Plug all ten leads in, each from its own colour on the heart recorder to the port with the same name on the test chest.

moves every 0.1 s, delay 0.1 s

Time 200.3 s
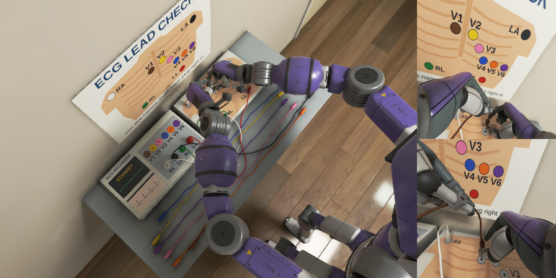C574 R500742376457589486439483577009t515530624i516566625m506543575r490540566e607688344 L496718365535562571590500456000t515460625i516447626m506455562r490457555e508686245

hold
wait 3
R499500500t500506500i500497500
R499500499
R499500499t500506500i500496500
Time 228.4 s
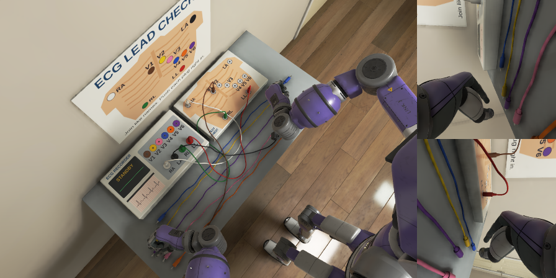C574 R567749372557557559432492573006t515531624i515562625m506543574r490540566e614679349 L452749231440557444572508431006t515468624i516438625m507456574r490460566e496676181

R500504500 L500504500
R500509501 L500508500500499499500
R500513502500499500500 L501512501500498499500
R500516503500498500500 L501516501500497500500
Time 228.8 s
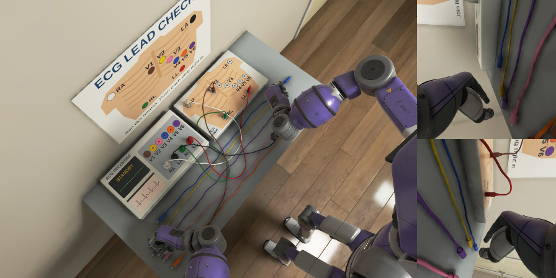C574 R567751372557557559432492573006t515531624i515562625m506543574r490540566e613680349 L452751231441557443573508432006t515468624i516438625m507456574r490460566e496677182

R500516502 L501516500
R500515501500499500500e496506497 L501515500500499500500
R500513500e496504498 L500513500
R500510500 L500510500
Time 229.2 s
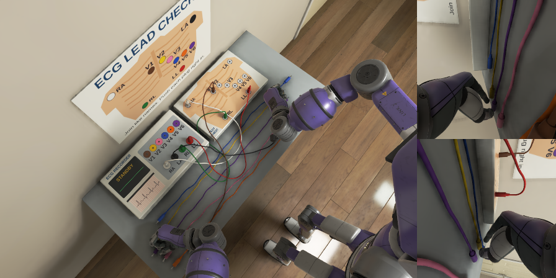C574 R567758373556557560431492572006t515531624i515562625m506543574r490540566e612684347 L453758232442557442574508434006t515468624i516438625m507456574r490460566e496681186

R500508500 L500507500
R499504501 L500504501
R500503500
L500502500
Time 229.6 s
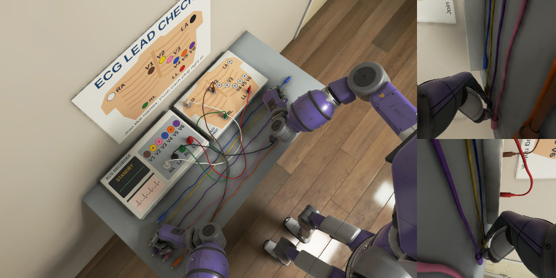C574 R567761373556557560431492572006t514531624i515562625m506543574r490540566e611685347 L453761232442557442574508434005t514468624i516439625m507456574r490460566e496683187

Rt502500501
Li499499500
Rt502502500i500498500 Lt503498500i500502500
Rt502505500i500496500 Lt502496500i500504500
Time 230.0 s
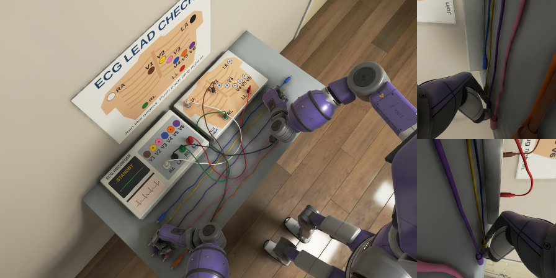C574 R567761373556557560431492572005t513532624i515561625m506543574r490540566e611686347 L453761232442557442574507434005t513468624i515438625m507456574r490460566e496683187

Rt502506500i500496500
Ri500495500 Lt502495500i501505500
Rt502502499i500498499 Lt502498500i500502500
Rt503506498i501494498m500500499r500500498 Lt503494498i501506498m500500499r500500499
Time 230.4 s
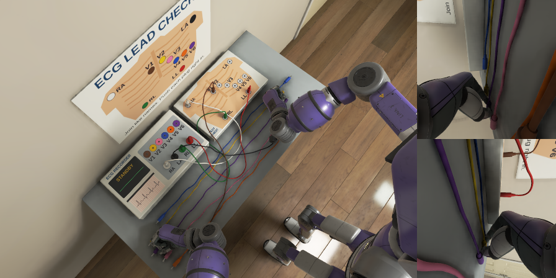C574 R567761373556557560431492572001t513535625i516559626m506543574r490540566e611686347 L453761232442557442574507434002t513466625i516442626m507456574r490460566e496683187

Rt503511496i502490496m500500497r500500497 Lt503490497i502510496m500500497r500500497
Rt503512496i502489496 Lt503488496i502511496
Ri502488496m500500497r500500497 Li502511496m500500497r500500497
Ri502489496m500500497r500500497 Lm500500497r500500497
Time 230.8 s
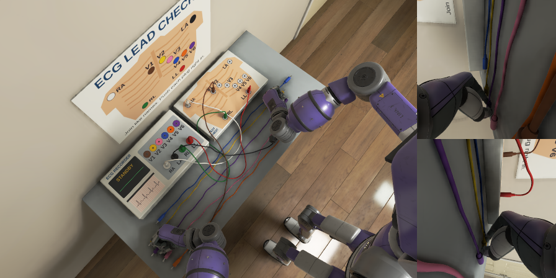C574 R567761373556557560431492572000t513536624i516558625m506544571r490540564e611686347 L453761232442557442574508434000t513465624i516443625m507456571r490460563e496683187

Rm500500497 Lm500500497
Rm500500497r500500497 Lm500500497r500500497
hold
Rt503513496i502486495m500500497r500501497 Lt503487496i502513495m500500497r500499497
R500500500t504520493i504480492m500500497 Lt504480493i504520492m500500497
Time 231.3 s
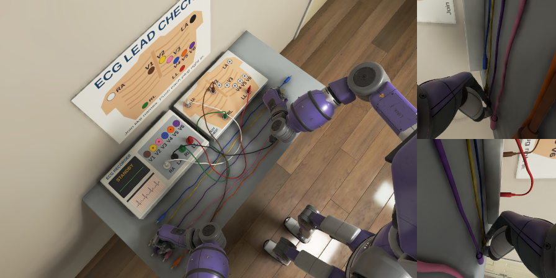C574 R567761373556557560431492572000t513536624i516558625m506544568r490540559e611686347 L453761232442557442574508434000t513465624i516443625m507456567r490460559e496683187

R500499500i504479491m500500497r500501498 L500500499t504479492i504521491m500500497r500499498
R500499499t503520492m500501497r500501498 L501500500m500499497r500499499
R499502497498499500500t505519493i497479491 L502502500r500499499
R500498497 L499493501t507483494i502518492r500499499
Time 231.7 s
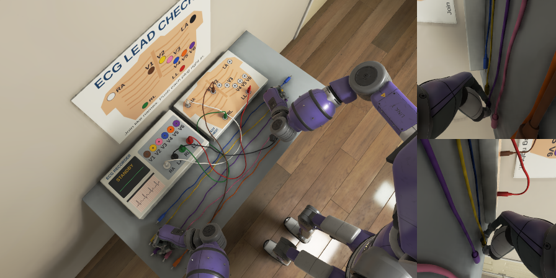C574 R567759374556557561431491572000t509540623i524555625m506545564r490542556e612685347 L453760231442557442574508434000t510464624i516443625m507455563r490458557e496683187

R501493498t512517494r500501499 L500489501t505489497i502512496r500499499e499492498
R500492501t513514495i497483492 L500491500t504491498i502510497
Rt513508498i496489495 Lt502490497
Rt512506498i497492496r500501500
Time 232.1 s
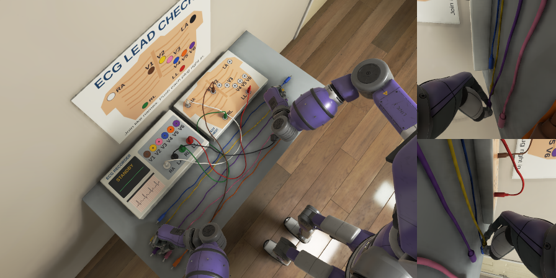C574 R567757373555558560431492572000t509538623i519556625m506545563r490543555e613683348 L453757231442557442574508434001t513465624i516443625m507455563r490457556e496681186

Rt510509498i500492497 Lt500489496
Rt503511497
Rt499511497
Lt501490497
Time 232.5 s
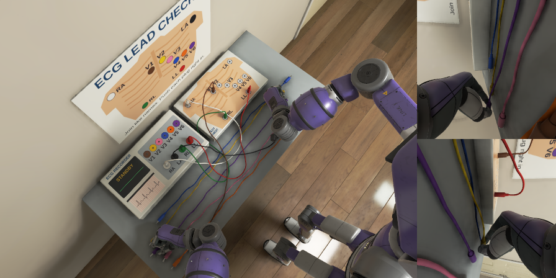C574 R567757373555558560431492572001t520536625i516558625m507545563r490544555e613683348 L453757231442557442574507434000t511465624i517443626m507455563r490457556e496681186

R500499500t497509497
R500496500i501492497
R500495500t497508497
hold
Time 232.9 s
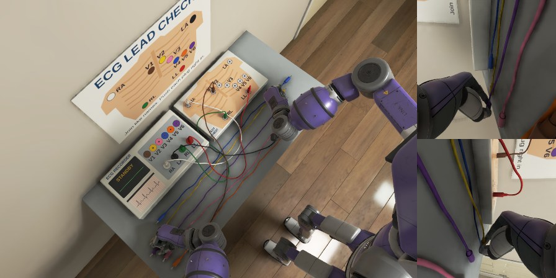C574 R567756373555558560431492572001t517536624i516558625m507545563r490544555e613683348 L453757231442557442574507434000t510464624i517443626m507455563r490457556e496681186

Ri501492498
hold
Ri501493498
Rt501508498r500499501
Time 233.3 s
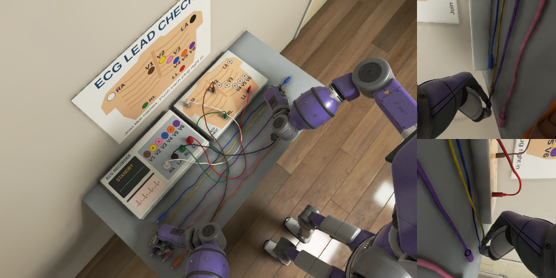C574 R567756373555558560431492572001t515536624i516558626m507545563r490544555e613682348 L453757231442557442574507434000t510464624i517443626m507455563r490457556e496681186

Rt501507498i501492497
R500499500t501508498i501491497 L500499500t501491497i501510496
R499495500499500501500 L500495501502499499500
R497489501496500504500 L500489506504499497500
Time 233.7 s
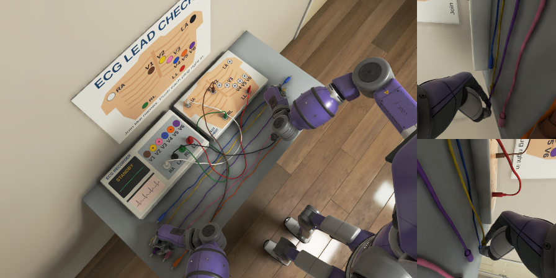C574 R567755373555558560431492572001t514535624i516558625m507545563r490543556e613682348 L453757231443558442574507434001t510465624i516444625m507455563r490457556e496681186

R493483502493500507500 L501481514507500494500
R488477503491500510500 L502474524511500491500t503491498i502508497
R483475504489500512500e513481506 L503471532513499490500
R480474504488500512500e511481505 L504469538513499489500
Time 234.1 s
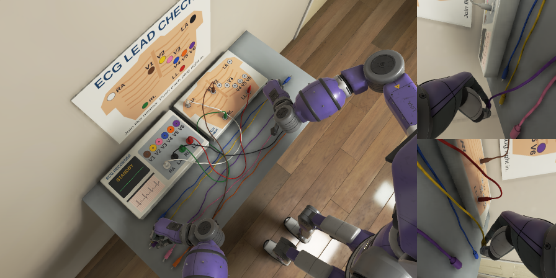C574 R563748374548570553431492572001t514535624i516558625m507545563r490543556e618677350 L454748239450570450576508435001t509465624i517444625m507455563r490457556e496676183

R479473505488501512500e511484504 L504469540513499489500
R480475505488501513500e511487503 L503470539513499489500
R479474505488500514500 L503469540514499489500
R480475505488500513500t500509497r500501499 L503470538514499489500e497486512
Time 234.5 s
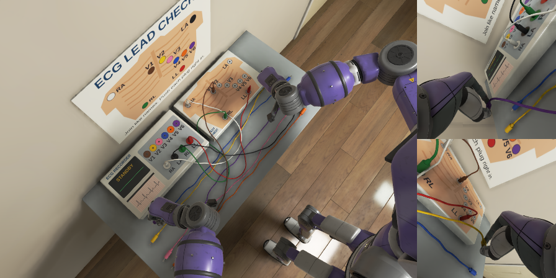C574 R553737375533586538434493574001t514535624i516558625m507545563r490543556e623670352 L456735257463586465578508438001t510465624i517444625m507455563r490457556e494671187

R480476506488500513500 L503472538514499489500
R479480505488500513500 L503475540514499489500
R479487505488500513500 L504483542514499489500
R479492506488500513500 L504491543514499489500
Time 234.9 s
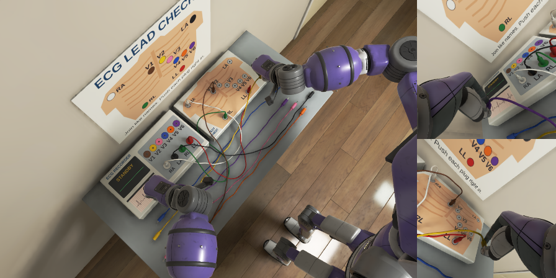C574 R543728377515597521435494576001t513536624i516558625m507545563r490544555e626667353 L458724276479597484581508441001t510465624i517444625m507455563r490457556e493666193

R478497506488500513500t502510497i502490496 L504497543514499489500
R478499505487500513500t502512496i502488495 L504499543514499489500t503489497i501509497e500503523
R478500505488500513500t503514496i503486495 L504500542514500489500t503487496i501511496e500504524
R478500506488500514500t503516494i502485494e495505499 L504499544515500490500t503485495i501513495e501508524
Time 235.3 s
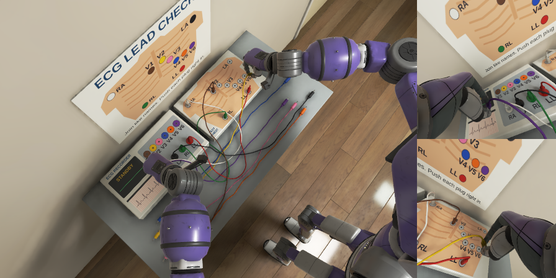C574 R532726378496600502436496577000t512536624i516557625m507545563r490544555e625668352 L461723296497600504583505444000t510465624i517444625m507455563r490457556e492667203

R478502505488500513500t504518494i503483494 L504501543514499490500t503484495i502516494e503511525
R478499505488500513500t504519493i503482493 L503501543514499489500t504482494i503518493e504510526
R478502505488500513500t504517494i503484494 L504503543514499489500i503519492
R478501505488500514500t505518493i502483492 L504502544515499489500i501517493
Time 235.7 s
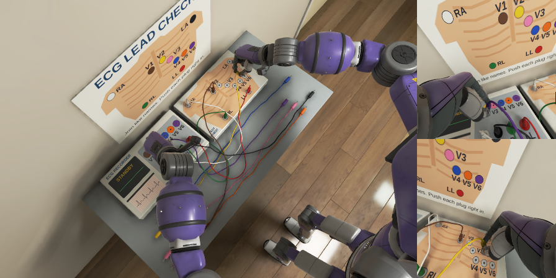C574 R522727380477596483437498577000t512536624i518556625m507545563r490544555e622671352 L463723316513596525584503446000t507463623i519445625m507455563r490457556e494671215

R479500505489501513500i501483492 L503500541514499490500t508483494
R482501505490501511500t506517494i500485493 L503502535512499492500
R487501504493500508500t506510497i498490496 L503502526509499494500i503517492
R493501502496500505500t507507499i499493498 L502501515505499496500
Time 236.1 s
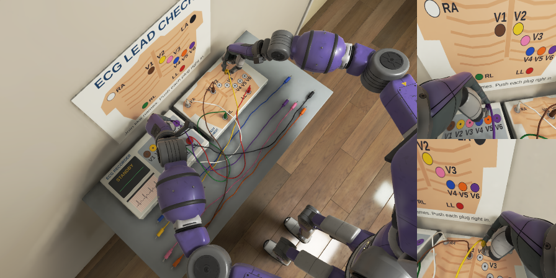C574 R512727381460586469437500578000t511537624i517557625m507545563r490544555e617677350 L465723333526587543585501447000t505463623i516445625m507455563r490457556e497677227

Rt506508498 L500501506t509488497i503513495
R499500500 Lt508493499i501506498
Rt502509497 L500500500
Lt508493499i500506498
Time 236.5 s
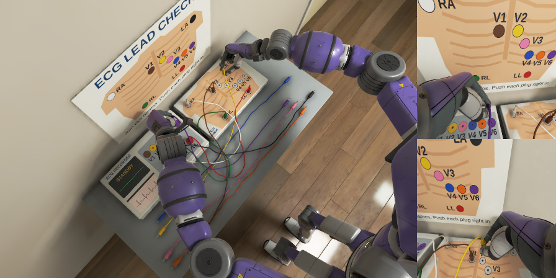C574 R511727382458584467437499578001t514535624i516558625m507545563r490544555e616678350 L465723336528585545585500448000t506464623i517445625m507455563r490457556e499678231

Lt506492498
hold
hold
hold
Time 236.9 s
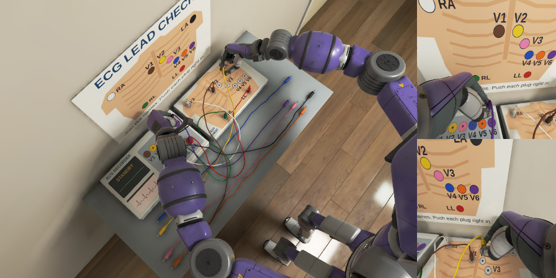C574 R511727382458584467437499578001t514535624i516558625m507545563r490544555e616678350 L465723336528585545585500448000t509465624i517444625m507455563r490457556e499678231

hold
hold
hold
hold
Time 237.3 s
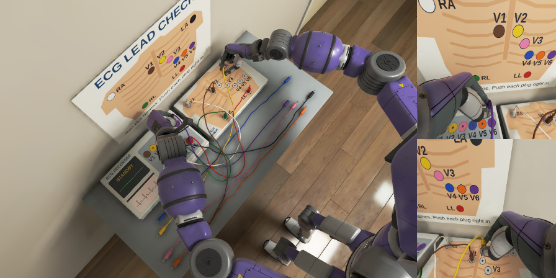C574 R511727382458584467437499578001t514535624i516558625m507545563r490544555e616678350 L465723336528585545585500448001t509465624i517444625m507455563r490457556e499678230

hold
hold
hold
hold
hold
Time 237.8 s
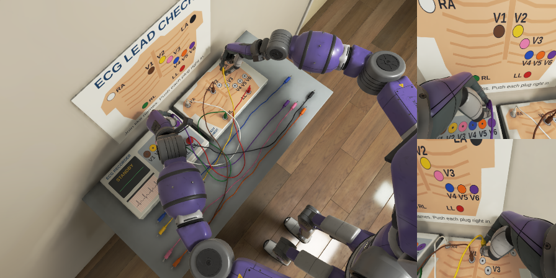C574 R511727382458584467437499578001t514535624i516558625m507545563r490544555e616678350 L465723336528585545585500448001t509465624i517444625m507455563r490457556e499678230

Rt501508498
hold
hold
hold
hold
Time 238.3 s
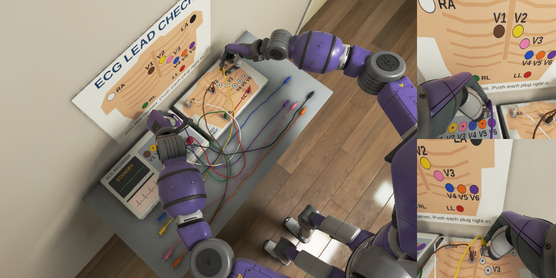C574 R511727382458584467437499578001t514535624i516558625m507545563r490544555e616678350 L465723336528585545585500448001t509465624i517444625m507455563r490457556e499678230

hold
hold
hold
hold
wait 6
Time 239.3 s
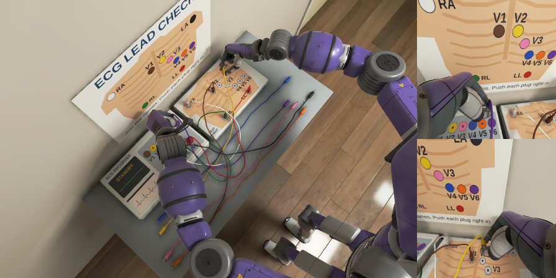C574 R511727382458584467437499578001t514535624i516557625m507545563r490544555e616678350 L465723336528585545585500448001t509465624i517444625m507455563r490457556e499678230

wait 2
L500502500
L500505501501500500500t503492498i501507497
L500506501m500500501
L500505501t503493499i501506498r500500501
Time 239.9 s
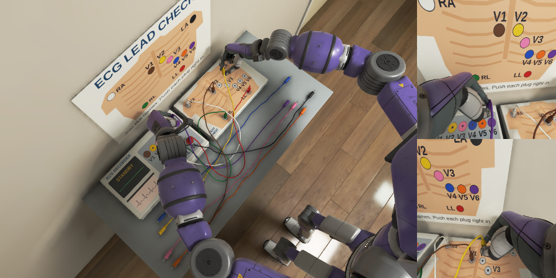C574 R511727382458584467437499578001t514535624i516557625m507545563r490544555e616678350 L465724336528584546585500448001t509465624i517444625m507455563r490457556e499679231

L500503501
hold
Lt503493498m500500501
Rt500509497
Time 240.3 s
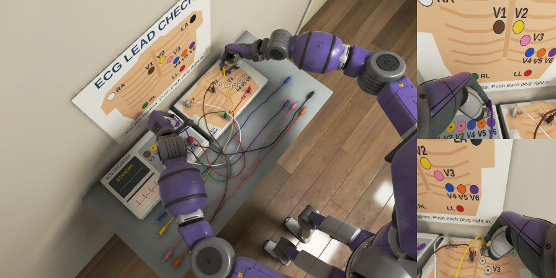C574 R511727382458584467437499578001t514535624i516557625m507545563r490544555e616678350 L465725337528584546585501448001t510465624i517443625m507455564r490457557e499680231

hold
hold
hold
R499505500t503508498 L500505500
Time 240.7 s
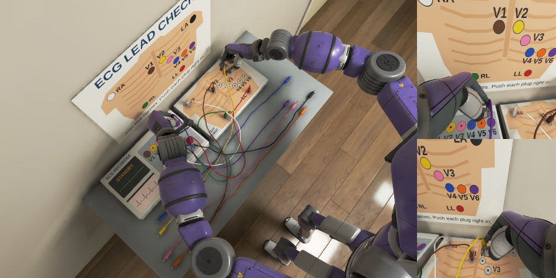C574 R511727382458584467437499578000t512536624i516558625m507545563r490544555e616678350 L465725337528584546585501448001t510465624i517443625m507455564r490457557e499680231

R498512500499500501500 L500510501501500499500
R497518500 L501515503
R496523501498500501500 L501519504501500499500m500501501r500501501
R496524501498500502500 L501521504501500499500
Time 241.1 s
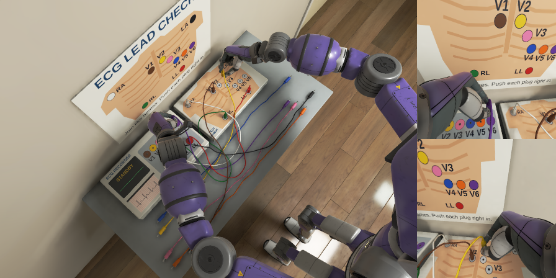C574 R510731382457584466437500578001t512536624i516558625m507545563r490544555e614681349 L465729337529584547585500448001t510465624i517443625m507455564r490457557e500682232

R496524501 L500520503502500499500e506508507
R497519500499500502500 L500516503e505506506
R498514500t503509498i502491497 L500511502e504505505
R499509500t502508498i501492497 L501507501
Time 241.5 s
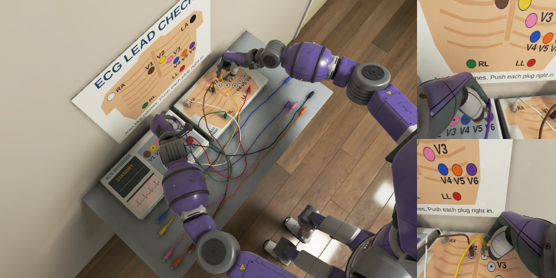C574 R508741382455582464437500578001t513536624i516558625m507545563r490544555e610687346 L466737339530582549585500447000t510465624i517443625m507456565r490458558e503686235

R499501501 L500501501
hold
hold
hold
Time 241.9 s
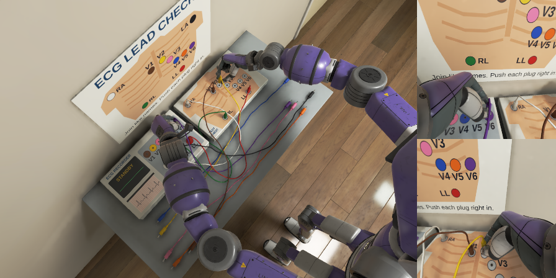C574 R508743382455582464437500578001t513536624i516558625m507545563r490544555e609689345 L466739339530582549585500448000t510465624i517443625m507456565r490458558e504687236

hold
hold
hold
R500501500499501500500 L499501501498499497500
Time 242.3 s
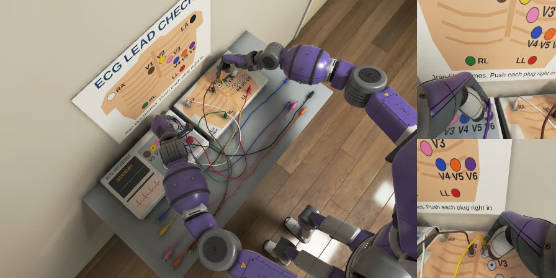C574 R508743382455582464437500578001t513536624i516558625m507545563r490544555e609689345 L466739339530582549585500448000t510465624i517443625m507456565r490458558e504687236

R499503500498501499500 L499503501496498495500
R499505501497500499500 L499504502494497494500
R499506501497500499500 L499506503493497493500
R500507501498500499500 L500506502495498495500
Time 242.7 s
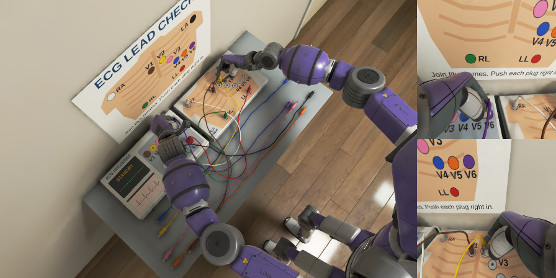C574 R508744382455581462438503578001t513536624i516558625m507545563r490544555e607689344 L465740339534583545586492450000t510465624i517443625m507456565r490458558e506686240

R499506500 L500506501498500498500
R500506499 L499506499
R500506500 L500506499
R501505500 L500505500
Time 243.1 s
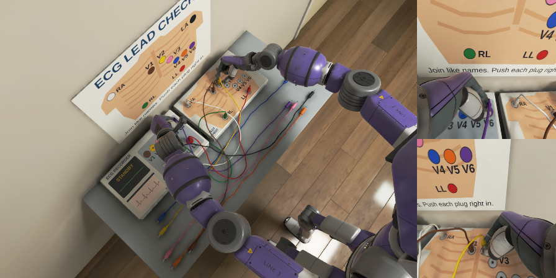C574 R508747382456581460438505578001t513535624i516557625m507545563r490544555e605691343 L465743340537583542586486452000t510465624i517443625m507456565r490458558e509686246

R501505500t502511497i501490497 L500505500
Rt502513496i502488496 L501504500t502491497i501508497m500499499
Rt502514495i502487495 Lt502489497i501509497m500499498r500499499
Rt502516494i503485494 Lt502488496i501510496
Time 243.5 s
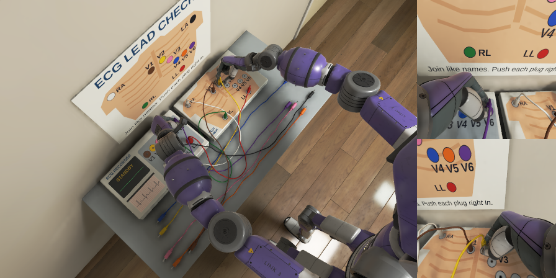C574 R508747382456581461438504578000t514536624i516557625m507545563r490544555e605691342 L466743340537583542586486452000t511465624i517444625m507456565r490458558e510686246

Rt502518493i503483493 Lt502486496i501511496
Rt502519493i503482493 Lt503485495i502513495r500500499
L500505500t503485495m500500499
L500507500
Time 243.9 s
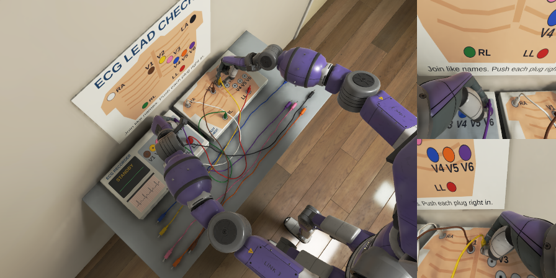C574 R508747382456581461438504578000t513536624i516557625m507545563r490544555e605691342 L466743340537583542586486452000t510465624i517445625m507455563r490457557e510686246

Lt502486496
hold
hold
L500501500t501493498i500506498
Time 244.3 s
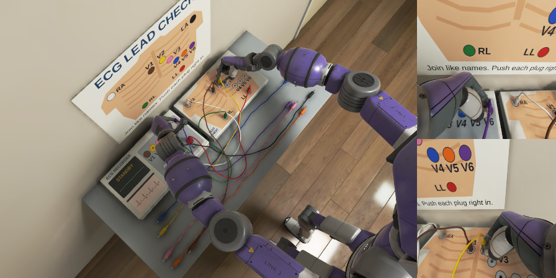C574 R508747382456581461438504578000t513536624i516557625m507545563r490544555e605691342 L466744340537583542586486452000t509465624i518445625m507455563r490457556e510687247

L500499500t501500500i500499500
Lt501501500
R500503499 Lt501502500i500499500
Lt501502500i500499500
